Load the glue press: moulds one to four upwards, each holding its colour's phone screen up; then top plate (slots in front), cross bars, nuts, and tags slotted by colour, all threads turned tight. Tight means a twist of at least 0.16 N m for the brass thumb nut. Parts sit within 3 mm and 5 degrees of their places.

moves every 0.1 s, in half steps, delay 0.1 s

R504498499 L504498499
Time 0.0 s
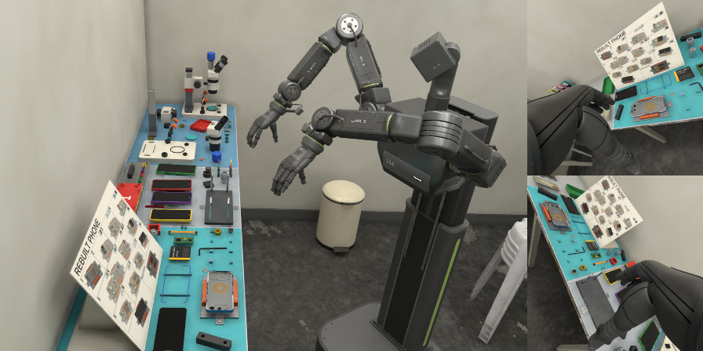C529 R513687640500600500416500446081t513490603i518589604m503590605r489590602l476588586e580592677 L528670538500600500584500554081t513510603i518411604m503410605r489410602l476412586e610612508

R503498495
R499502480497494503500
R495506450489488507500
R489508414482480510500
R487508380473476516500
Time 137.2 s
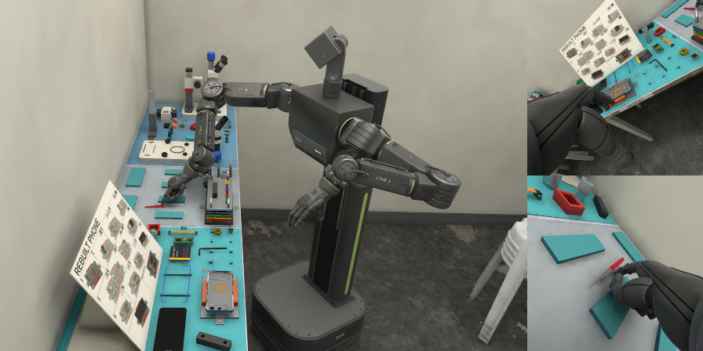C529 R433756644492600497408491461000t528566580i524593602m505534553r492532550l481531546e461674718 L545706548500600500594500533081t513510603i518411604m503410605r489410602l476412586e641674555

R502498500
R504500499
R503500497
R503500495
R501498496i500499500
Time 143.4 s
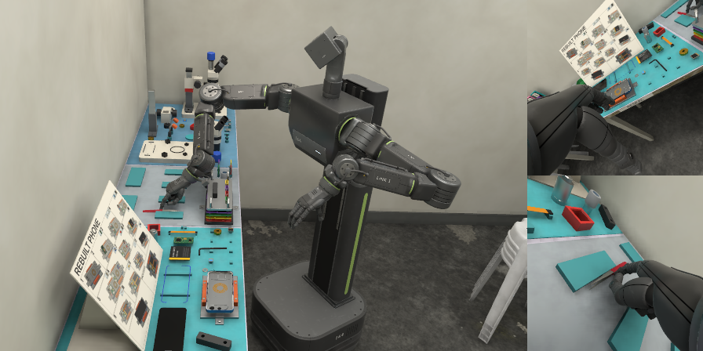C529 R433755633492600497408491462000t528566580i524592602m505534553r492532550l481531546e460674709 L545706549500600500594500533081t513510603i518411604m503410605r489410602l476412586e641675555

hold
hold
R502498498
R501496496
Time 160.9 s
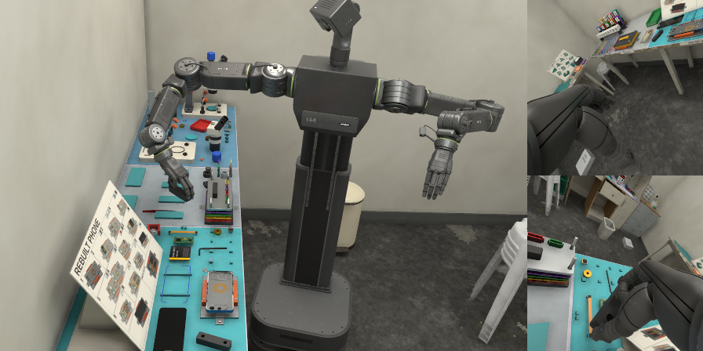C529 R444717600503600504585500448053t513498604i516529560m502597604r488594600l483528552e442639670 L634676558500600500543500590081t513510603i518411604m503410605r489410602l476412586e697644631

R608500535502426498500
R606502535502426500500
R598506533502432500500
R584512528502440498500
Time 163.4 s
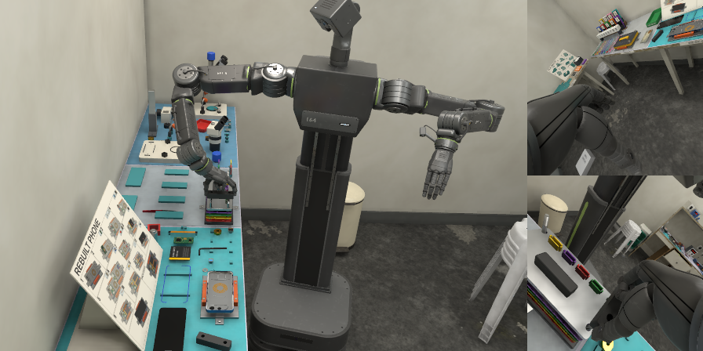C529 R475726614501600506597498526053t513498604i516529560m502597604r488594600l483528552e441643663 L634676558500600500543500590081t513510603i518411604m503410605r489410602l476412586e697644631

hold
hold
hold
hold
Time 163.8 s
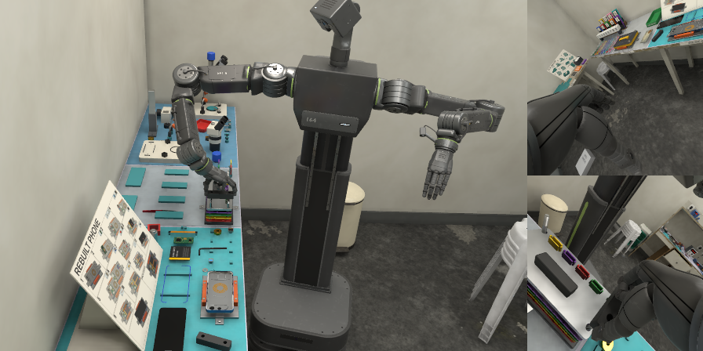C529 R475726614501600506597498526053t513498604i516529560m502597604r488594600l483528552e441643663 L634676558500600500543500590081t513510603i518411604m503410605r489410602l476412586e697644631

hold
R503480495
R505466487
R506470482500500502500
R506490482
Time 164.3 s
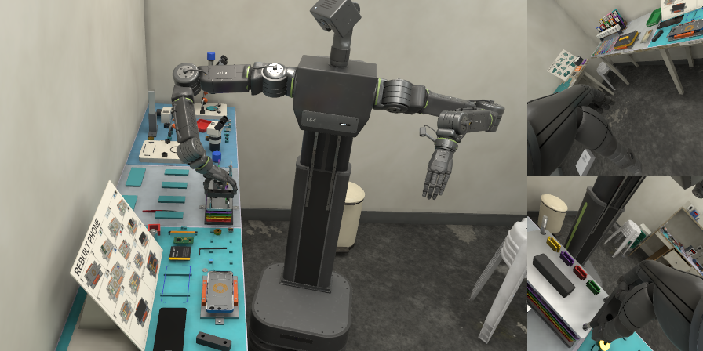C529 R475723613501600505597498526053t513498604i516529560m502597604r488594600l483528552e441642664 L634676558500600500543500590081t513510603i518411604m503410605r489410602l476412586e697644631

R505502487
hold
hold
hold
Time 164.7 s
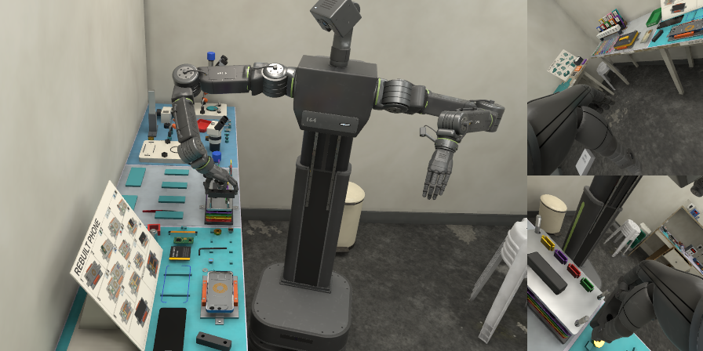C529 R476722610500600506597499526053t513498604i516529560m502597604r488594600l483528552e441643662 L634676558500600500543500590081t513510603i518411604m503410605r489410602l476412586e697644631

hold
hold
R498500502
hold
hold
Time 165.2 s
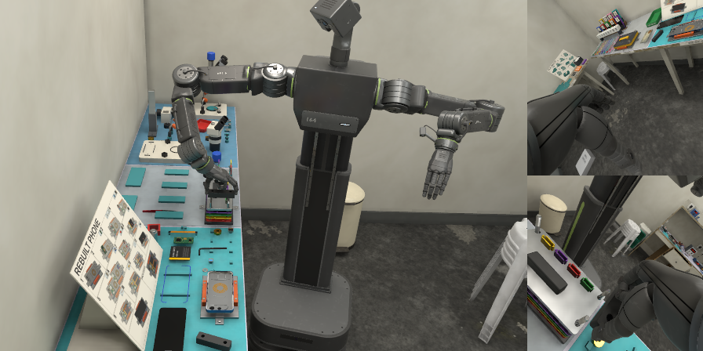C529 R476722610500600506597499526053t513498604i516529560m502597604r488594600l483528552e441643662 L634676558500600500543500590081t513510603i518411604m503410605r489410602l476412586e697644631

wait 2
R499500506
R498502511502502498500
R497504513
R497504515
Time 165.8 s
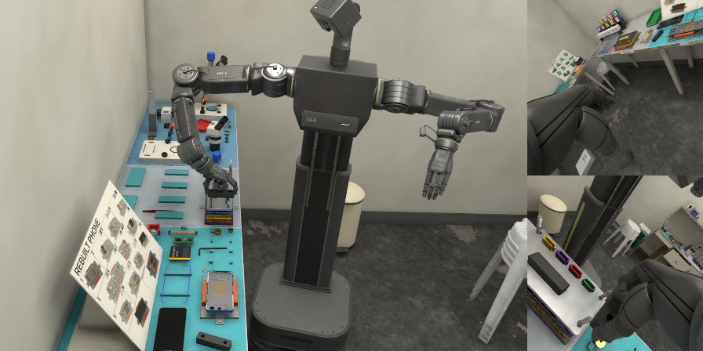C529 R475723611500600506597498525053t513498604i516529560m502597604r488594600l483528552e441643662 L634676558500600500543500590081t513510603i518411604m503410605r489410602l476412586e697644631

R497504515
R497504513
R497506513
R498508509500500498500
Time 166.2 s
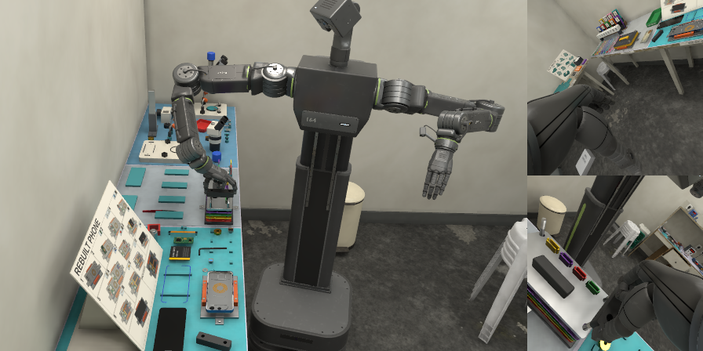C529 R475724614501600506597497525053t513498604i516529560m502597604r488594600l483528552e441642664 L634676558500600500543500590081t513510603i518411604m503410605r489410602l476412586e697644631

R499510506
R499512504
R500514502
R500514502
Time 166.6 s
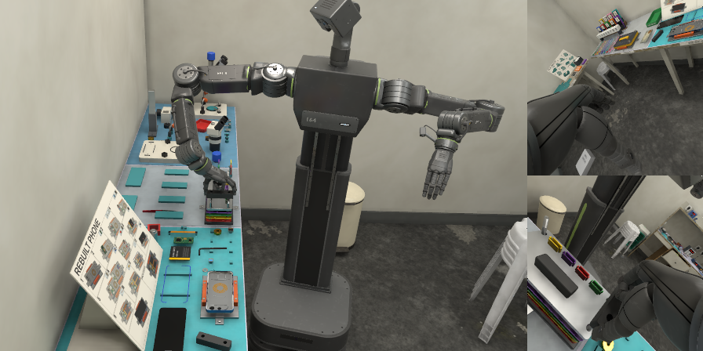C529 R474726614502600506597497525053t513498604i516529560m502597604r488594600l483528552e441643664 L634676558500600500543500590081t513510603i518411604m503410605r489410602l476412586e697644631

R500512502
R500512502
R500510502
hold
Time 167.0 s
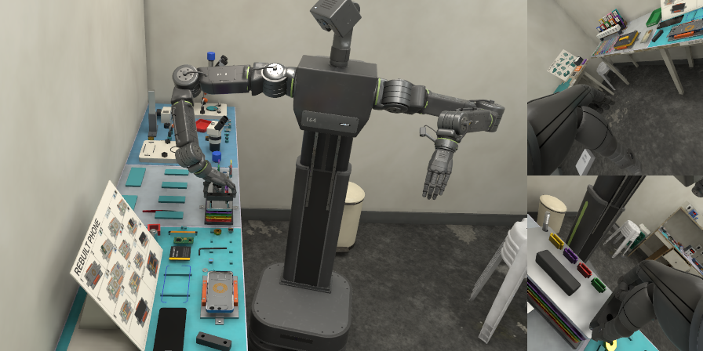C529 R474728614502600507597497525053t513498604i516529560m502597604r488594600l483528552e441644662 L634676558500600500543500590081t513510603i518411604m503410605r489410602l476412586e697644631

hold
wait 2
R500502500502498498500
R502506500503496495500
R502510500
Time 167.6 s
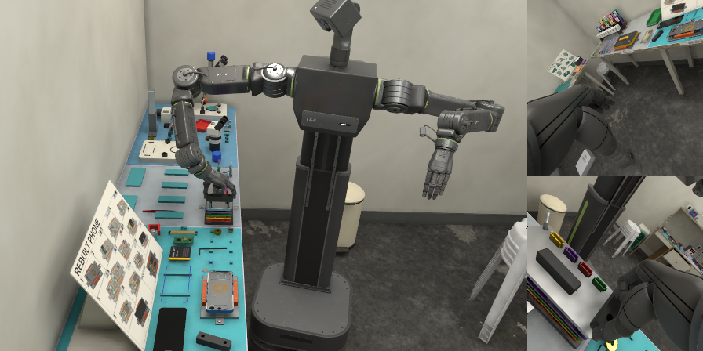C529 R474729614502600507597496525053t513498604i516529560m502597604r488594600l483528552e442644662 L634676558500600500543500590081t513510603i518411604m503410605r489410602l476412586e697644631

R502512500
R500512502
R500512502
R500512502
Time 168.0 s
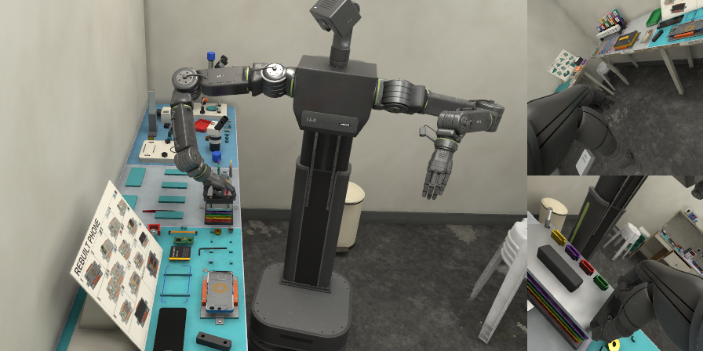C529 R474731614504600508596494527053t513498604i516529560m502597604r488594600l483528552e442645660 L634676558500600500543500590081t513510603i518411604m503410605r489410602l476412586e697644631

R500512502
R500498502
hold
hold
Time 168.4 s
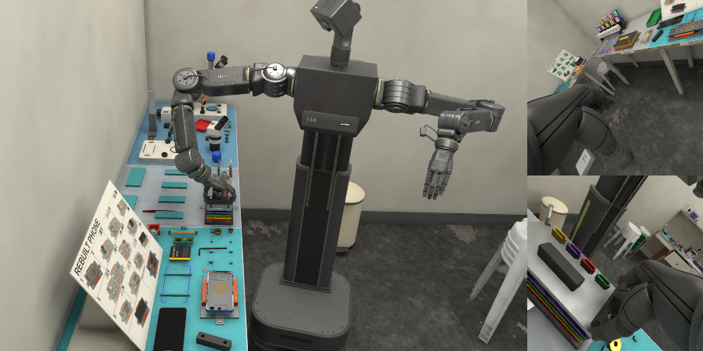C529 R474732614503600508596495526053t513498604i516529560m502597604r488594600l483528552e442646659 L634676558500600500543500590081t513510603i518411604m503410605r489410602l476412586e697644631

hold
hold
hold
R502498502500500498500t495499501m500505499r499507497l501500500
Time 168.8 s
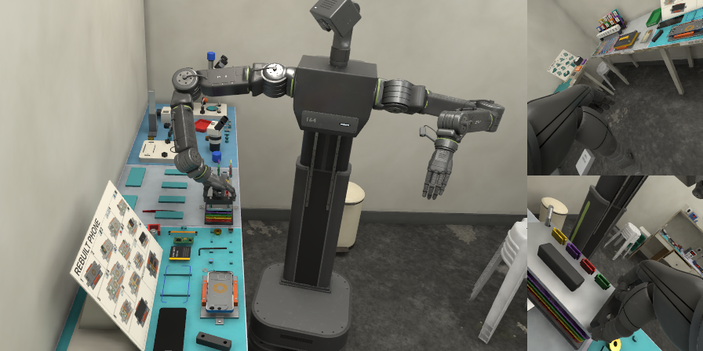C529 R474732614504600508596494527053t513498604i516529560m502597604r488594600l483528552e442646660 L634676558500600500543500590081t513510603i518411604m503410605r489410602l476412586e697644631

Rt495503501m500506498
Rt496503501m500507497r498507497
Rt497502500m500502499r499505497
Rm500498501r500501499
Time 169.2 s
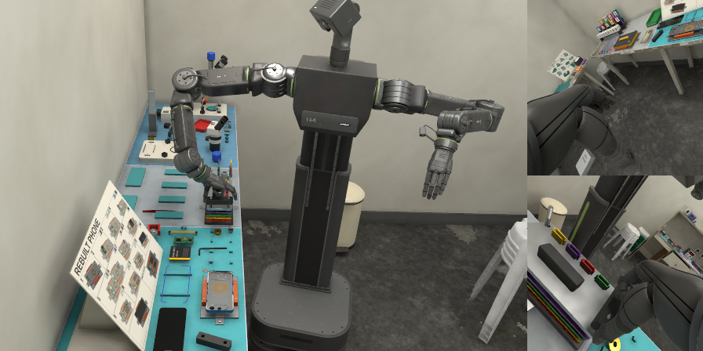C529 R474732614505600508596494526058t510496605i516529560m502603603r487601597l484528552e442646660 L634676558500600500543500590081t513510603i518411604m503410605r489410602l476412586e697644631

Rt498501500r501499500
hold
Rm500499500r500499501
Rm500499500
Rt499501500
Rt500501501
hold
Rt501502501
R500496502t501500500
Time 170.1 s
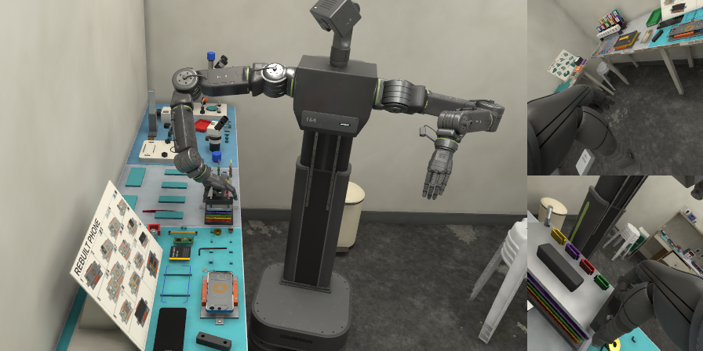C529 R474732614505600508596494526059t510494604i516529560m502600603r487601597l484528552e442646660 L634676558500600500543500590081t513510603i518411604m503410605r489410602l476412586e697644631

R500480502t500497499
R500460502t500494498
R503442495498502502500t499495498
R506436488497502505500t497499500m501500500r501500500
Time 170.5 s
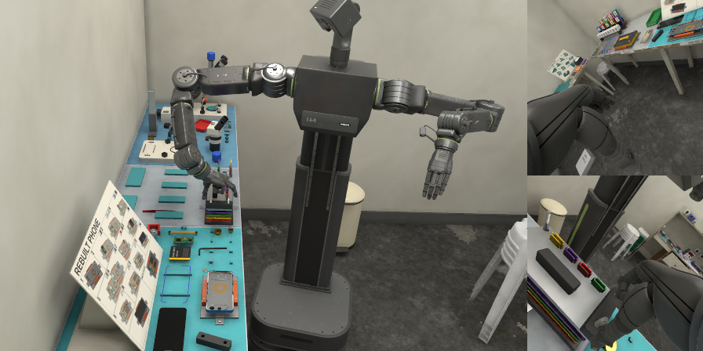C529 R474727614504600508596494526063t510490603i516529560m502600603r487601597l484528552e442645661 L634676558500600500543500590081t513510603i518411604m503410605r489410602l476412586e697644631

R507440484497504507500t497503501m501501500
R507450484497504507500t497504501
R504468489
Rr500501500
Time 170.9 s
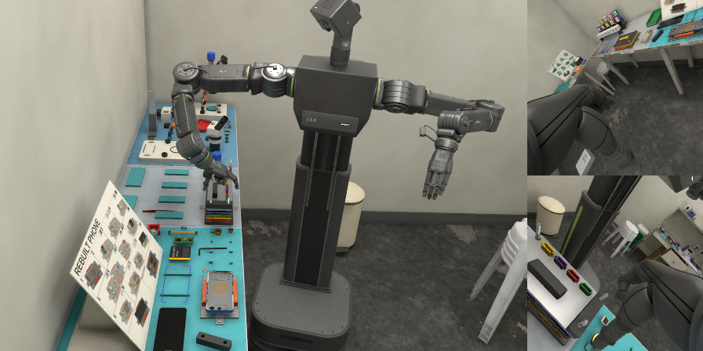C529 R475717611500600506597498524061t507492603i516529560m503601603r488601597l484528552e441641664 L634676558500600500543500590081t513510603i518411604m503410605r489410602l476412586e697644631

Rt500501500
hold
Rt500501500
B501500501
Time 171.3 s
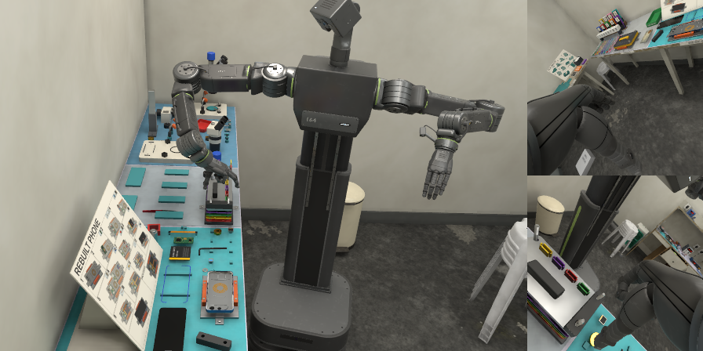C529 R475716611500600506597498524060t507493603i516529560m503601603r488602597l484528552e441641665 L634676558500600500543500590081t513510603i518411604m503410605r489410602l476412586e697644631

B506502505
B517505512
B530509521
R504500491 B541513530
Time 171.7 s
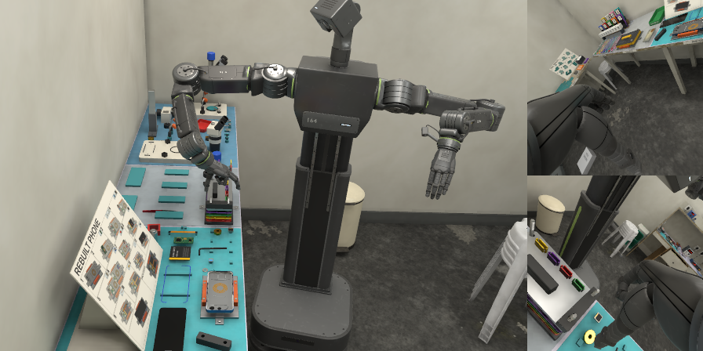C529 R476716607500600505597498526059t507494604i516529560m503601603r488602597l484528552e442641659 L636675558500600500542500591081t513510603i518411604m503410605r489410602l476412586e698644630

B548516536
B553518540
B555519541
B554518540
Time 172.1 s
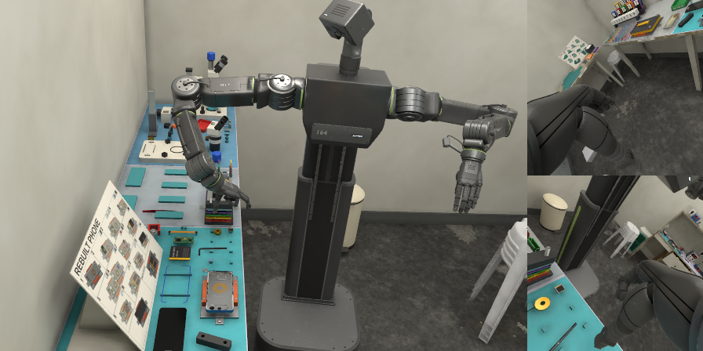C529 R488716571500600506593498537059t507494604i516529560m503601603r488602597l484528552e446641626 L652676540500600500531500595081t513510603i518411604m503410605r489410602l476412586e704644622

B549516537
B542514531
B532511524
B521507516
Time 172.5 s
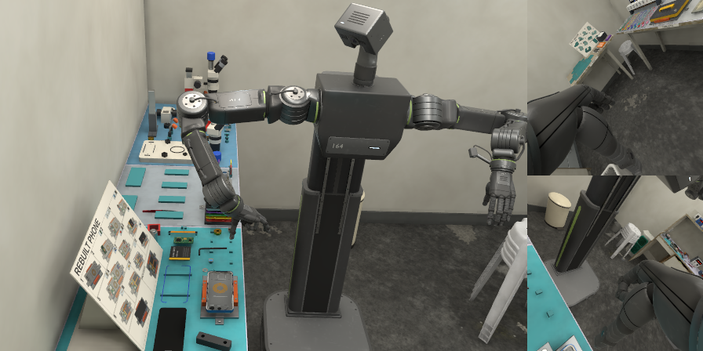C529 R502716542499600506589498546059t507494604i516529560m503601603r488602597l484528552e455641590 L668676528500600500521500598081t513510603i518411604m503410605r489410602l476412586e712644615

hold
hold
hold
hold
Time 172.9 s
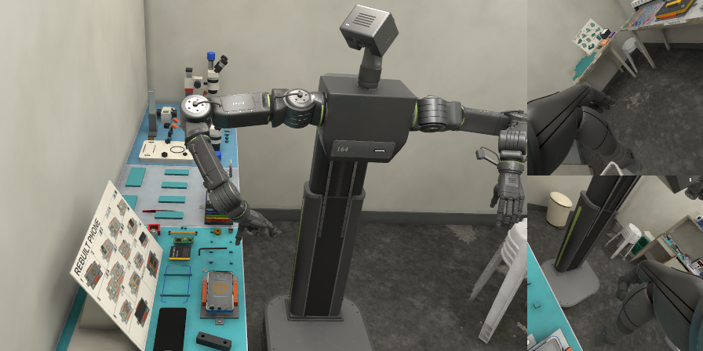C529 R505716538499600505588498548059t507494604i516529560m503601603r488602597l484528552e458641582 L671676528500600500519500598081t513510603i518411604m503410605r489410602l476412586e714645614

hold
hold
hold
hold
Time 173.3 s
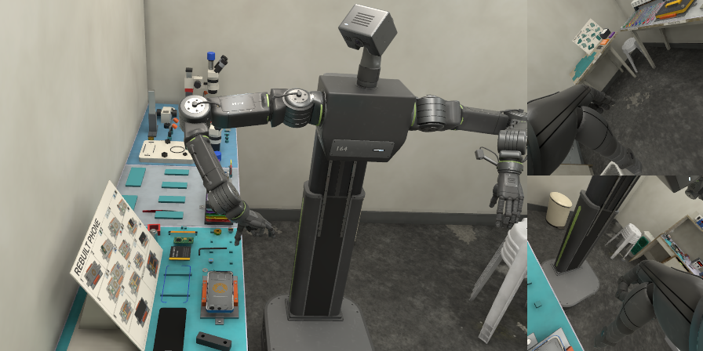C529 R504716538499600506588498548059t507494604i516529560m503601603r488602597l484528552e458641581 L671676527500600500519500598081t513510603i518411604m503410605r489410602l476412586e714644613

hold
hold
hold
hold
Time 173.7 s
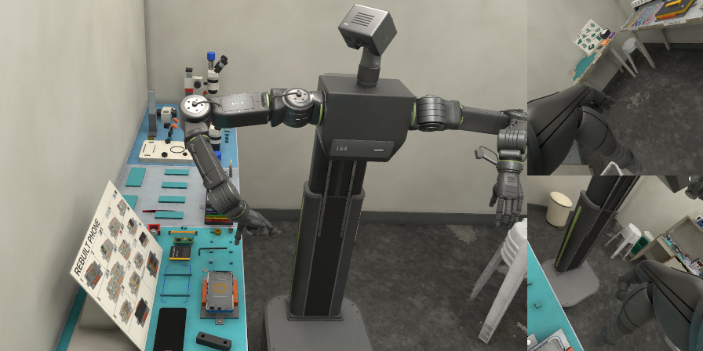C529 R504716538499600505588498548059t507494604i516529560m503601603r488602597l484528552e458641582 L671676527500600500519500598081t513510603i518411604m503410605r489410602l476412586e714644614

R500480498500508500500
R496464493500518500500
R493464479500538500500
R490480465502558502500
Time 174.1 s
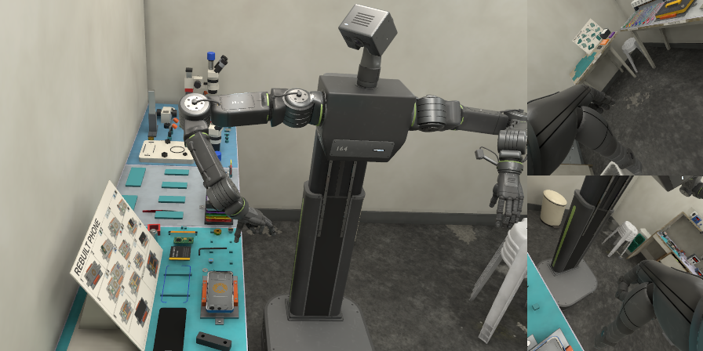C529 R504713537499600506591498542059t507494604i516529560m503601603r488602597l484528552e458640583 L671676527500600500519500598081t513510603i518411604m503410605r489410602l476412586e714644614

R488494456504572501500
R485500452504576499500
R487500452502578500500
R487498454502578500500
